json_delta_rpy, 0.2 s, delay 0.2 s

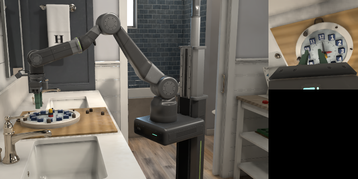R 642 -243 1005, 0 0 -100, -52 -86 0, 33. Base. Camera 1070 1091 1315, -59 -79 -17, -80 60 0

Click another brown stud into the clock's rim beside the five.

{"arm": {"position": {"x": -58.9, "y": 7.3, "z": -0.8}}}
